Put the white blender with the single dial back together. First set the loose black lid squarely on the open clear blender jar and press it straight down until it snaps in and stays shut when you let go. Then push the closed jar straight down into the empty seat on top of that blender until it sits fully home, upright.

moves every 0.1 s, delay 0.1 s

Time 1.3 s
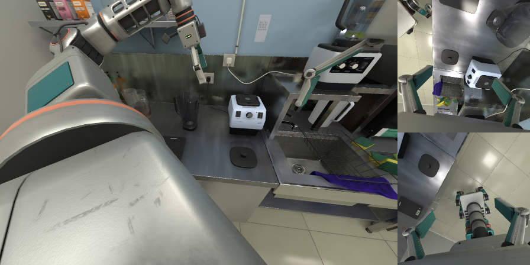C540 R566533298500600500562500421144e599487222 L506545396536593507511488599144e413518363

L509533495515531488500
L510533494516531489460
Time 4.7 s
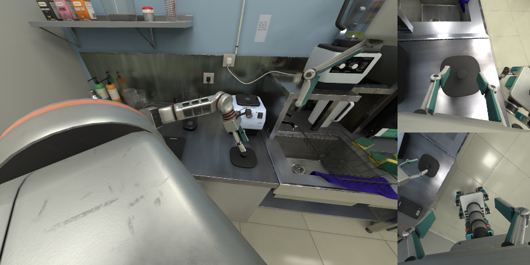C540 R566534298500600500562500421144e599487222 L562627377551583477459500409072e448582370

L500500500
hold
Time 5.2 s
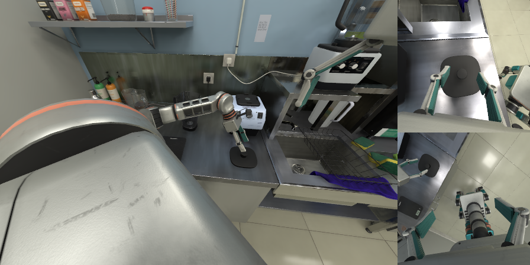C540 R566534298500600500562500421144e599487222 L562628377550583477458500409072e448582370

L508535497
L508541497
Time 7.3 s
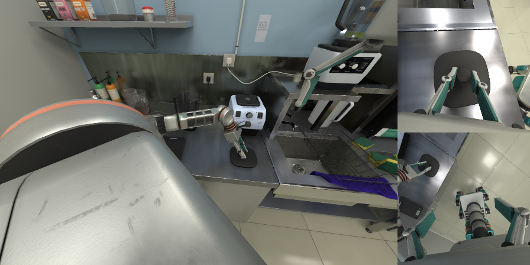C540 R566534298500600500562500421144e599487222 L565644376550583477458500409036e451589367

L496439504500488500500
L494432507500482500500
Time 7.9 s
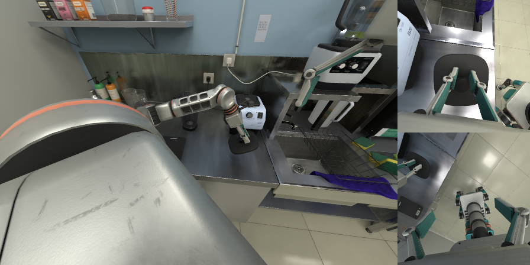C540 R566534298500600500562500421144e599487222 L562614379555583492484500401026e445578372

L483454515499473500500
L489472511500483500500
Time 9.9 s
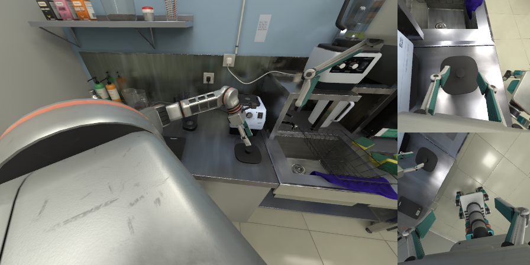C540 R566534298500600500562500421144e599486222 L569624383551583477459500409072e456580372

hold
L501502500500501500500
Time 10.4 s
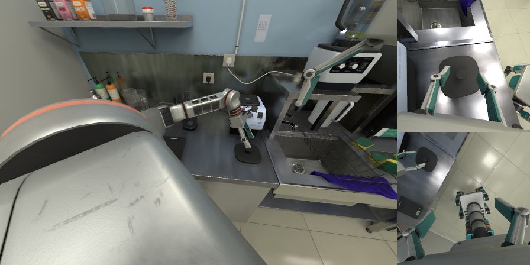C540 R566534298500600500562500421144e599487222 L571627383549583474454500411072e460581371

L502511500500499500500
L505523499500498500500
L507536499500497500500
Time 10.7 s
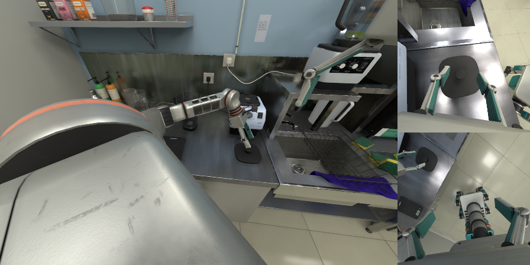C540 R566534298500600500562500421144e599487222 L571627383549583474454500411072e460581371

L508541499500496500500
L506538499e505520489
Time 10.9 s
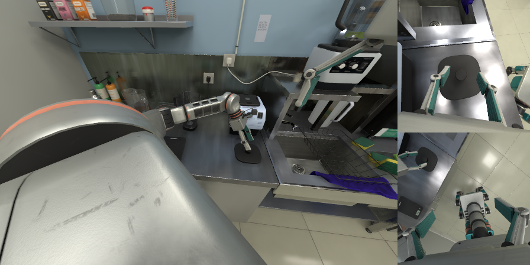C540 R566534298500600500562500421144e599487222 L572634383550583475456500410072e461585369

L504530499
L502518500
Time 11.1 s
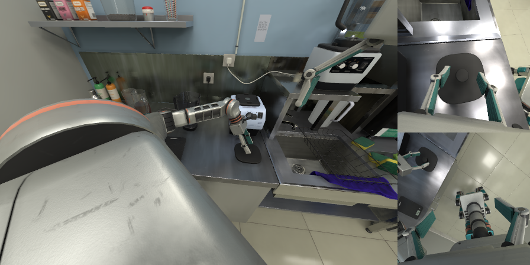C540 R566534298500600500562500421144e599487222 L573640383550583476457500410072e462587368

hold
L500503500500499500500
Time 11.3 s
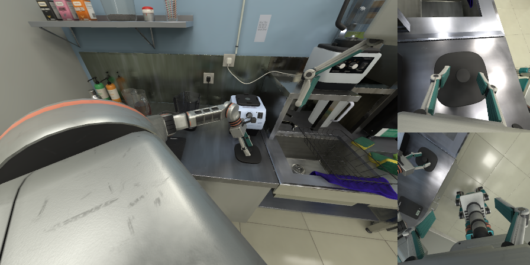C540 R566534298500600500562500421144e599487222 L574644383550583476457500410072e462589367

L500500500500499500460
L500500500500499500460
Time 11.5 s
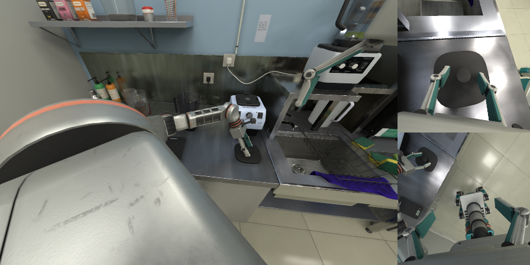C540 R566534298500600500562500421144e599487222 L574644383550583476458500409072e462589367

L500500500501500500460
L500500500500500500460
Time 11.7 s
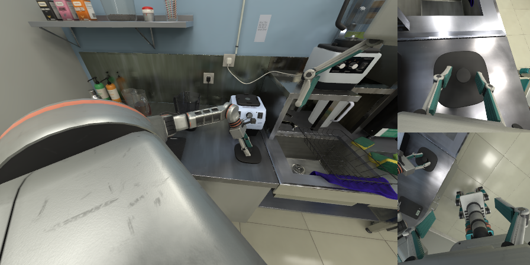C540 R566534298500600500562500421144e599487222 L574644383550583476458500409051e462589367

L500500500500500500490
L500500500500500500490
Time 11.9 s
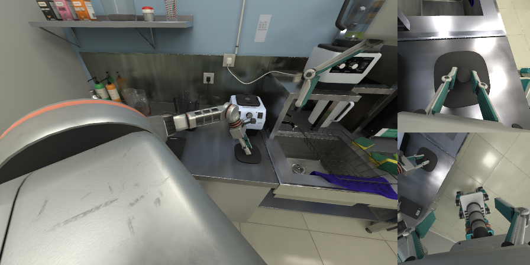C540 R566534298500600500562500421144e599487222 L574644383550583477458500409036e462589367

L500500500500500500490
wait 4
L499485500500499500500
L499469501500497500500
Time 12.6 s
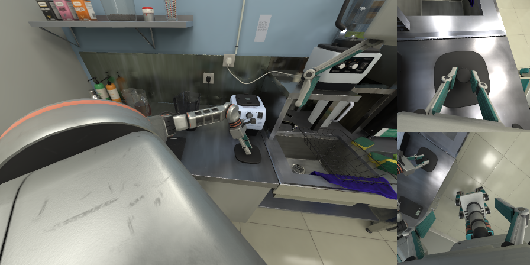C540 R566534298500600500562500421144e599487222 L574644383550583477458500409036e462589367

L497449502500493500500
L495438503500488500500
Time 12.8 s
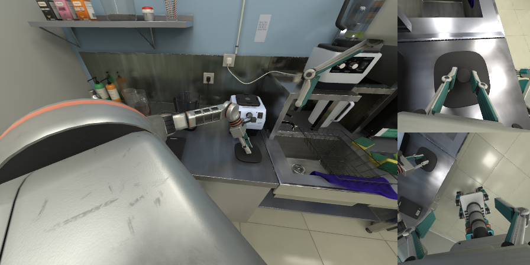C540 R566534298500600500562500421144e599487222 L573639383551583478460500408036e460586369

L491430505500481500500
L488429507500476500500e479480509
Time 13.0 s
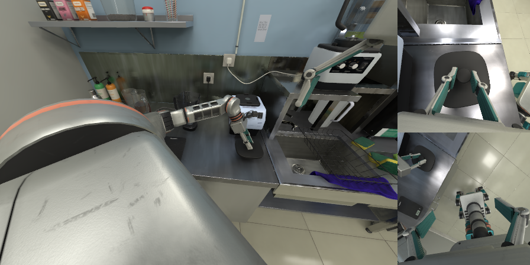C540 R566534298500600500562500421144e599487222 L573631383552583481465500406036e459584370

L484431509500471500500e479479508
L480435511499468500500e480479507
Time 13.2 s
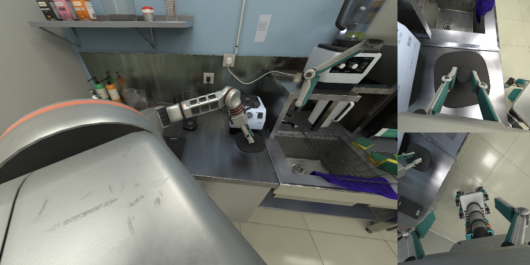C540 R566534298500600500562500421144e599487222 L571619385554583488477501403036e455580372

L475439514499466500500
L472444516500466500500
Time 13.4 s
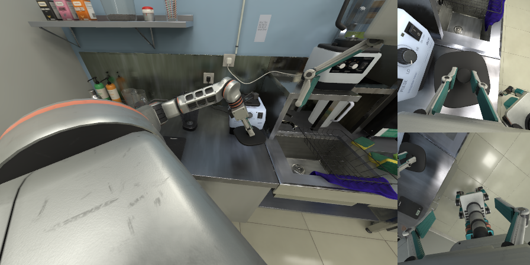C540 R566534298500600500562500421144e599487222 L568608386555583498495501400036e452577373

L467449518500466500500
L462453521500466500500
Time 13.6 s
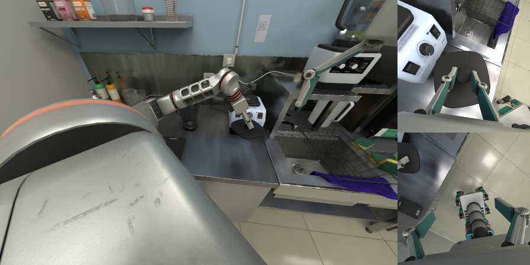C540 R566534298500600500562500421144e599487222 L563598389555583508515500401035e449573374

L454457524500466500500
L448461527500468500500
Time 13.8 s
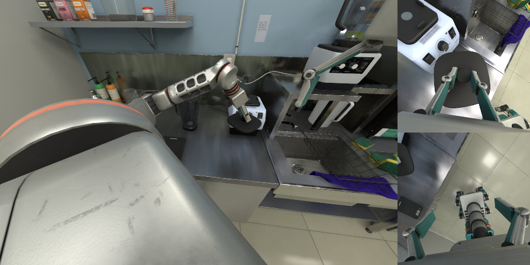C540 R566534298500600500562500421144e599487222 L557590392552583519534500406035e446569375

L442468530500472500500
L439475531499476500500
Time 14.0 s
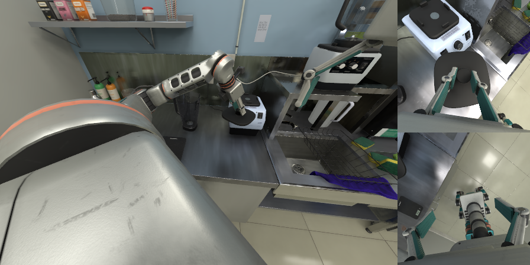C540 R566534298500600500562500421144e599487222 L549583396548583529551500414035e441564375

L437482532499482501500
L438489531500487501500
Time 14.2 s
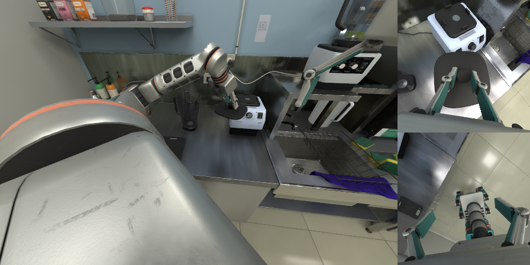C540 R566534298500600500562500421144e599487222 L539579401544583536563500423035e434560375

L447494526500492501500
L459497520
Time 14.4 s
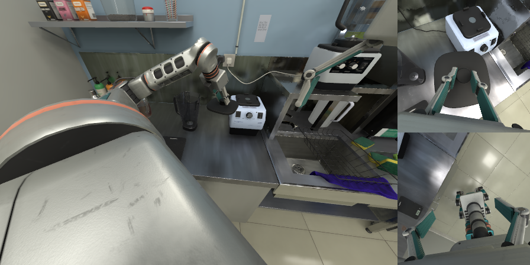C540 R566534298500600500562500421144e599487222 L529576407540583539570500428035e426556373

L476499512
hold
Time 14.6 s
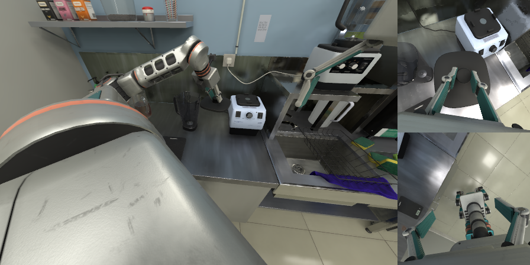C540 R566534298500600500562500421144e599487222 L521576411539583540572500431035e419552370

hold
hold
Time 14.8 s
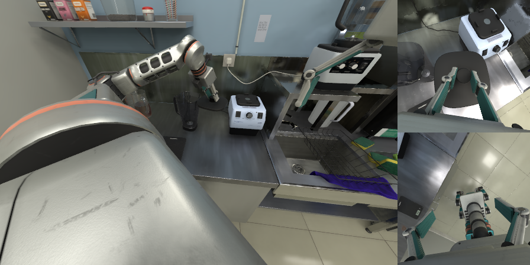C540 R566534298500600500562500421144e599487222 L518576412538583540572500431035e416550369

hold
L491500509
L481500520
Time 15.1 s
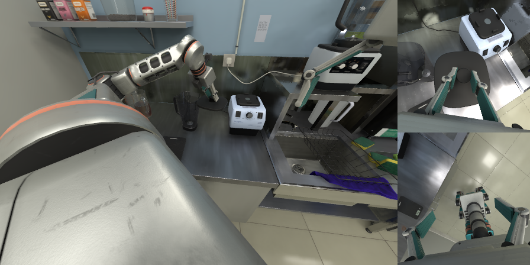C540 R566534298500600500562500421144e599487222 L518576412538583540572500431035e416550369

L468500533
L460500542
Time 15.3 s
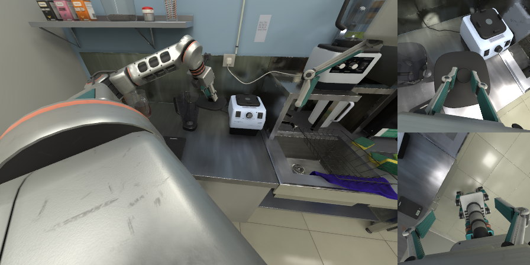C540 R566534298500600500562500421144e599487222 L516576415538583540572500431035e414549368

L455501547500499500500
L453501549
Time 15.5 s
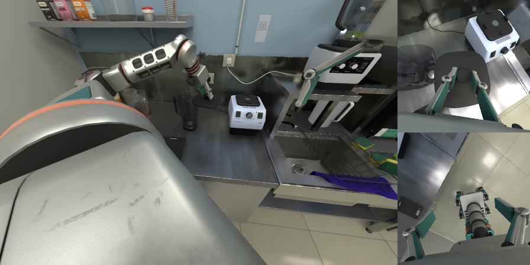C540 R566534298500600500562500421144e599487222 L508576423538583540572500431035e407542364

L452501550
L452501550501499500500
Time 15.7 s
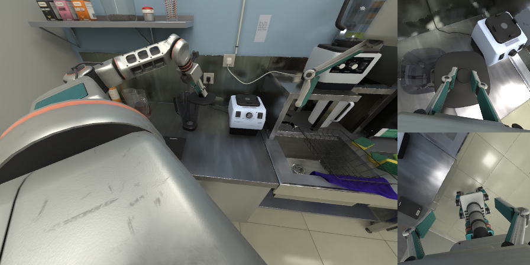C540 R566534298500600500562500421144e599487222 L502576429538584540572500431035e406540363

L455503546
L461508540
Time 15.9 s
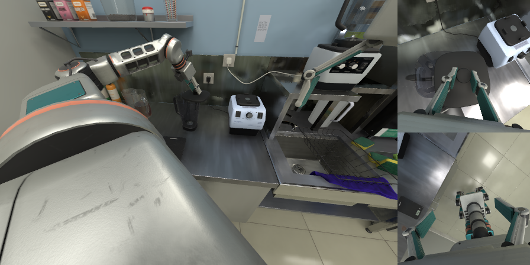C540 R566534298500600500562500421144e599487222 L494576438538583540573500431035e404537361

L474514527
L486518514
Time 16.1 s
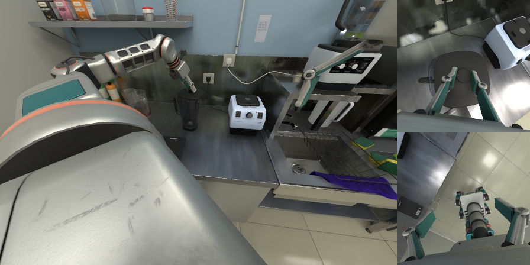C540 R566534298500600500562500421144e599487222 L488577445538583540573500431035e403536361

L495515505
hold
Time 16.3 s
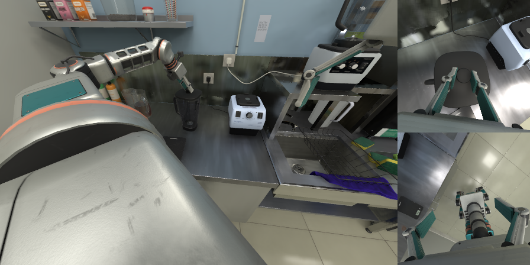C540 R566534298500600500562500421144e599487222 L484580448538583540573500431035e403536360

hold
hold
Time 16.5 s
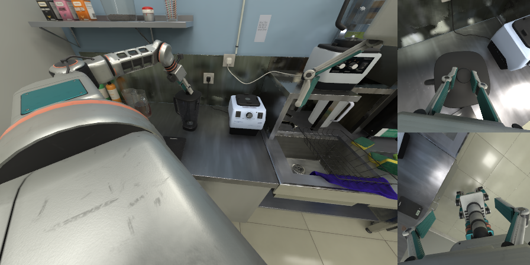C540 R566534298500600500562500421144e599487222 L484582449538583541573500432035e402536360

L500503500
L500505500
L501507500
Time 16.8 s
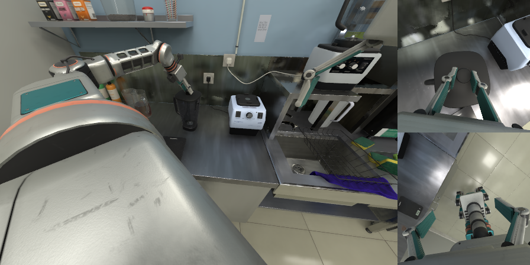C540 R566534298500600500562500421144e599487222 L484583449538583541573500432035e402536360

L501510500499500501500
L501512500
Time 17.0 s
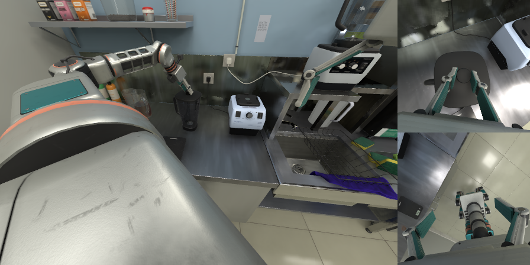C540 R566534298500600500562500421144e599487222 L484583449538583541573500432035e402536360

L501515501498500502500
hold
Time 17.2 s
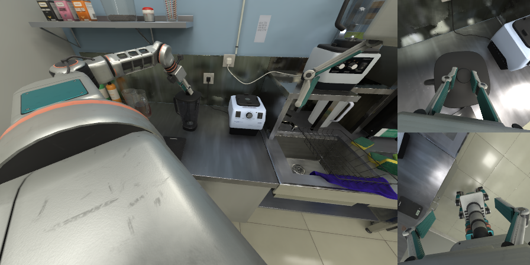C540 R566534298500600500562500421144e599487223 L484583449538583541573500432035e402536361

L501513501
L501509500499500501500
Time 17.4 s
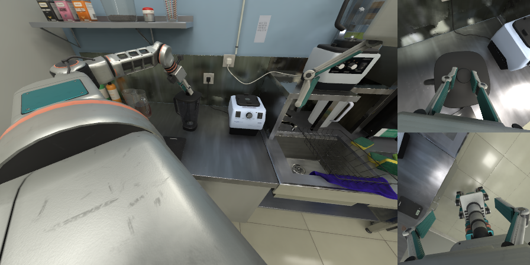C540 R566534298500600500562500421144e599487223 L484583449538583541573500432035e403536361

L500504500
L500500500500500500500
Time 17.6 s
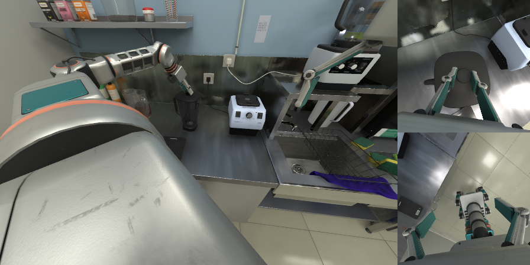C540 R566534298500600500562500421144e599487223 L484583449538583541573500432035e403536361

L500497500
L500496500
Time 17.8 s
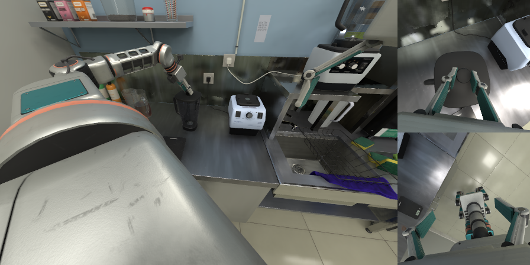C540 R566534298500600500562500421144e599487222 L484583449538583541573500432035e402536360

hold
hold
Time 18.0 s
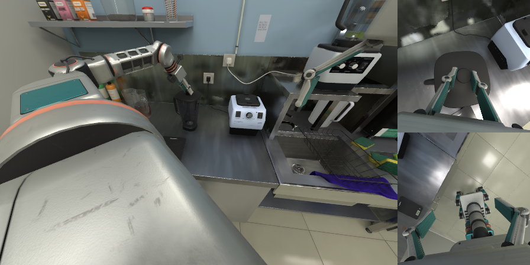C540 R566534298500600500562500421144e599487222 L484583448538583540573500432035e402536360

hold
L500498499
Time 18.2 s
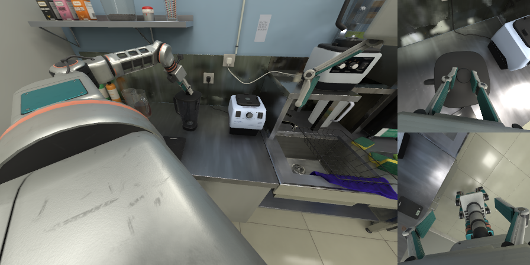C540 R566534298500600500562500421144e599487222 L484583448538583540573500432035e402536360

L500500499501500500534
L500501499
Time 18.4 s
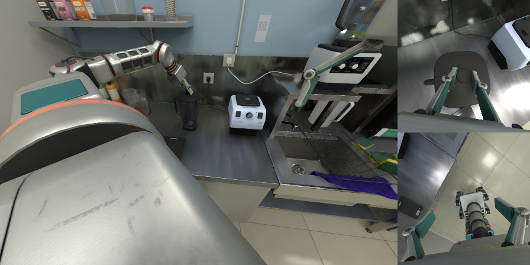C540 R566534298500600500562500421144e599487222 L484583448538583540573500432035e402536360

hold
hold
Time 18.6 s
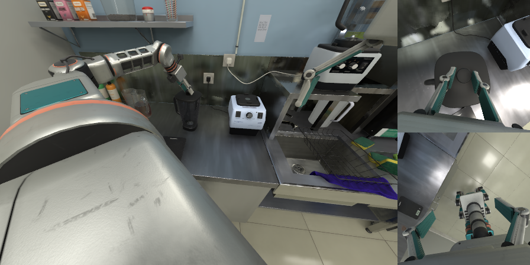C540 R566534298500600500562500421144e599487222 L484583449538583541573500432054e402535360

hold
hold
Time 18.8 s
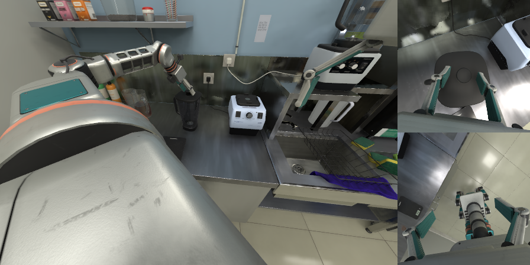C540 R566534298500600500562500421144e599487222 L484583448538583541573500432070e402535360

L499500499
L496495494503503497500
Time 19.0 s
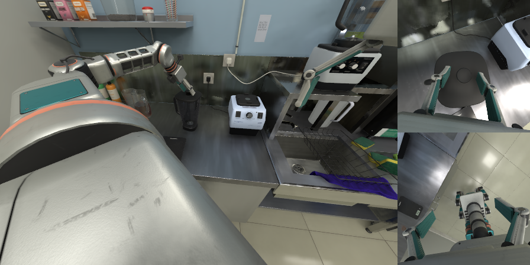C540 R566534298500600500562500421144e599487222 L484583448538583541573500432070e402535360

L492489488507507493500
L487482479512511488500
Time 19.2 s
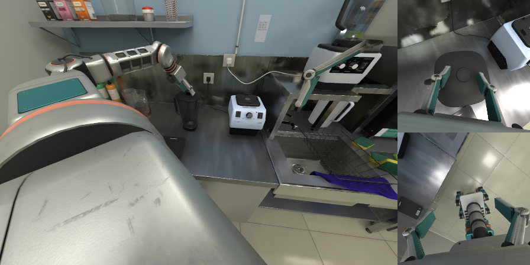C540 R566534298500600500562500421144e599487222 L483582447541581542571501430070e399531357

L481479470515513483540
L477482462517512479540
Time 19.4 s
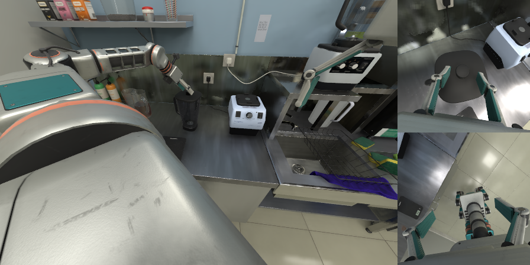C540 R566534298500600500562500421144e599487222 L481578443551574545565501424070e393525350

L475491458517508477540
L476508457517500477540
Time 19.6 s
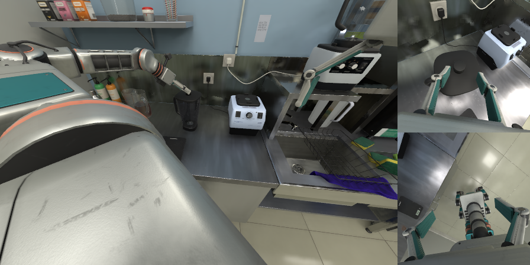C540 R566534298500600500562500421144e599487222 L478576438559565548562501421075e388524344

L481524458516493479540
L489532469512489484535
